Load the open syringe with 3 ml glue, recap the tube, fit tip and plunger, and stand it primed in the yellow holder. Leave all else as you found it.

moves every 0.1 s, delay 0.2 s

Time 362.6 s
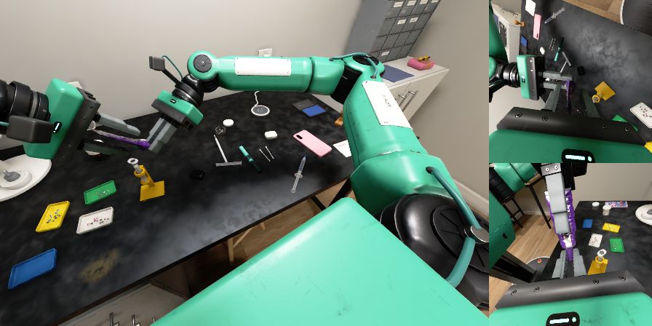C548 R445573326445549433422500563012e568550366 L442563320544578545444563446038e351534233

R501501500504497504500 L492483489
R503503502509493507500 L491482489
R504506504516487512500 L491482489
R505509505522482517500 L491482489
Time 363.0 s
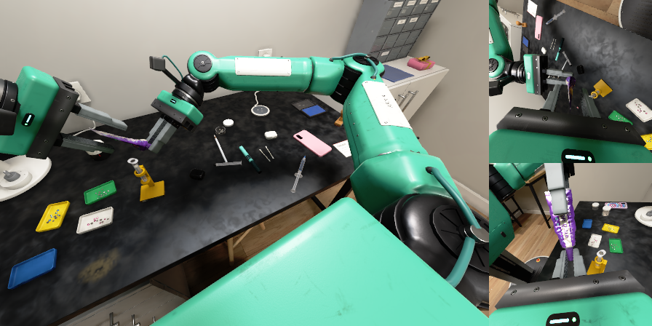C548 R445573327445550433421496562012e568551366 L439557317544578545444563446041e350532228

R506510506524480520500e497510501 L491484490500499499500
R506510507524478520500e498508500 L492487492499497499500
R506511507524477519500e497507501 L494493495498494497500e499500491
R506511507523477518500e497510501 L495500499497491494500
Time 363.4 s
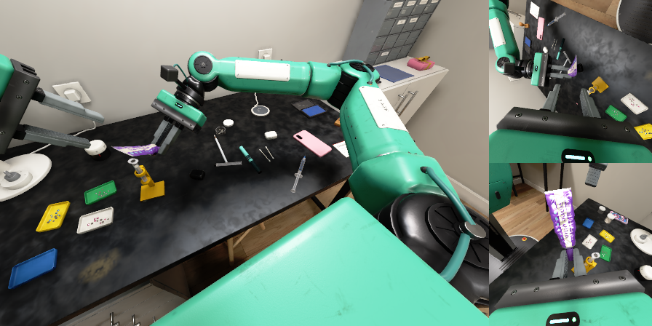C548 R448579330449558436415457529012e568557366 L434551312544578545445563445041e349532221

R506509507523476518500e498507501 L496503502497489493500
R506511506523475518500 L497508503497488493500
R506510506522474518500 L498508503497487492500
R506510507522473517500 L498508503496487492497
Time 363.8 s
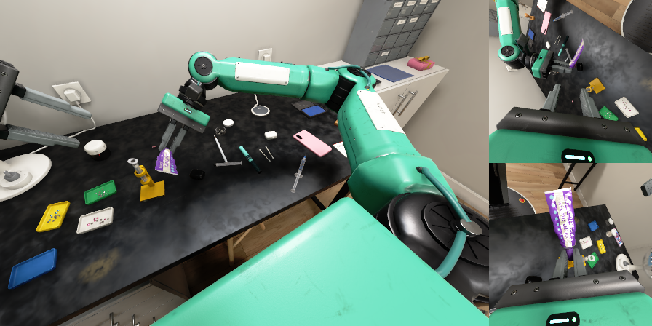C548 R450582333454567441429433479012e567559366 L432550312543576548459564435041e348532218

R506511507522472517500 L497508503496488492500
R506510507521471516500e498506500 L497509503497488491500
R506511507520471515500e497504501 L497510503497488491500
R506510507520470515500e497505500 L497510503497488491500e499505495
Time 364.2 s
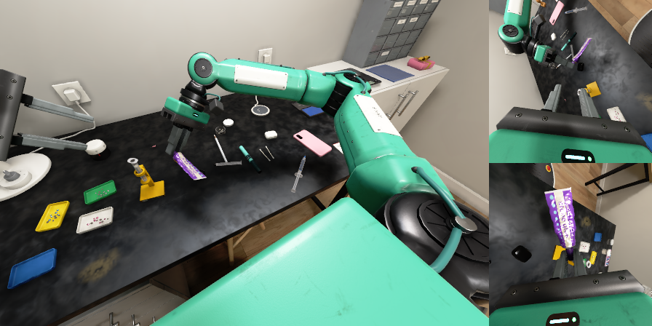C548 R452587336459573446461432438012e566562366 L431553314543574552478564427038e347533217

R507511507520469515500e497508500 L496511503496488491500
R507508508519469514500e497505500 L497508503497488491500
R507511507518468513500e496506500 L497511502497489491500
R506510507518467513500e496506500 L497511503497489491500
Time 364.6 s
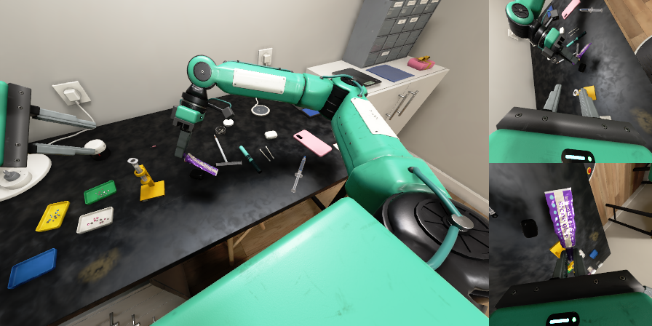C548 R455592340465581452510453413012e566564366 L429558316543571556502562421038e347535214

R506510507517467512500e496506500 L497512503496489491500
R506510507516467511500e496505500 L497512503496489491500
R506510507516466511500e496504500 L497512503497489491500
R506510507515465510500e497504500 L497513503497489490500
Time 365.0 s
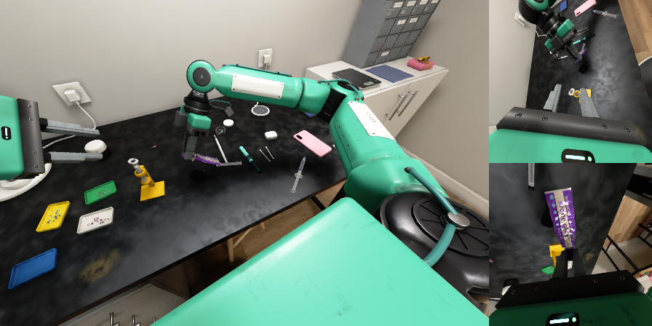C548 R458597343472586459559482421012e564567366 L428564317543568560524556420038e346537212

R507510507514465509500e496504500 L497513503497489490500
R507510508514465509500e498504500 L497514503497489490500
R506510508514464508500e497501501 L497514503497489490500
R506509507513464507500 L497513503497490490500
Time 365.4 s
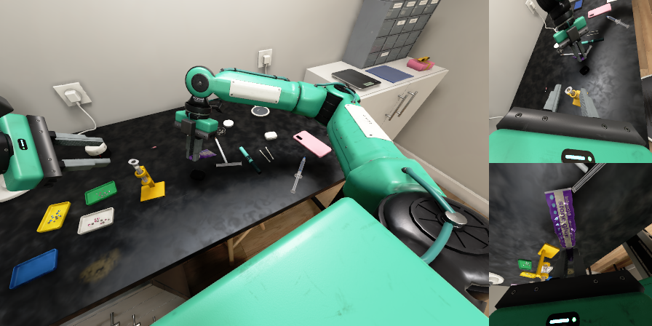C548 R460602347479591466592507462012e563569366 L426570319542564564545546424038e345540211

R506509507512463506500 L497514503497490489500
R507509508511463506500 L497515503497490489500
R507509507510464505500 L497515502497490490500
R507509507509464504500e497500500 L497516503497490489500
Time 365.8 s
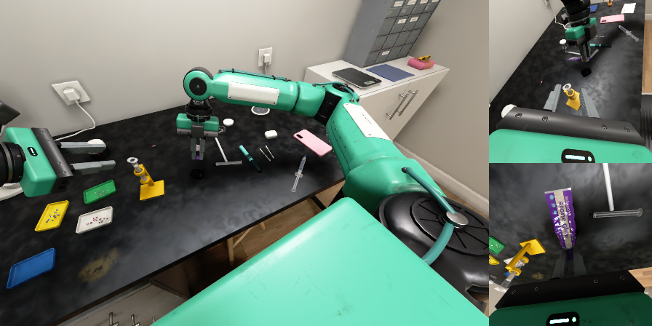C548 R463606350486595474596520520012e562569366 L425575321541561568564534431038e345543210

R506509507509463503500e496499500 L497517503497490489500
R506509508509462503500e497500500 L497517503497490489500
R506510507508462502500e497501500 L497517503497491489500
R506510507507463501500e497499501 L498516503497491489500
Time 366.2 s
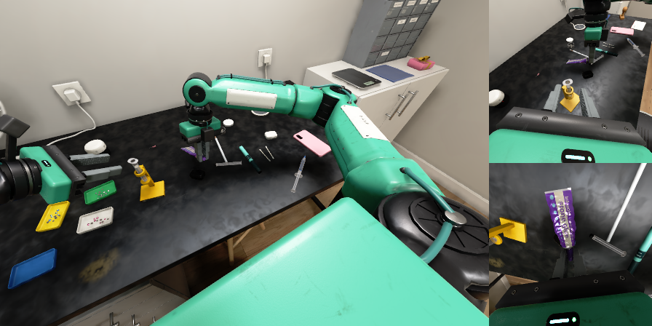C548 R466612354494598483563517575012e561571366 L423585323540557572580517442038e344550209

R505514506505469500500 L499515505498493492500
R505518505504476500500 L501513507499495494500
R503520503502486501500 L504509508
R502519501501495501500 L506507508
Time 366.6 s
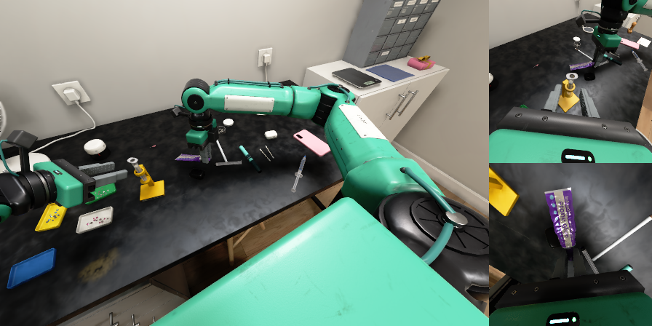C548 R468617358500599490518510598012e561570366 L422591325540554574587502452038e344556211

R501512500500499500500 L505505507
R501505499 L503503504
L502501502
hold
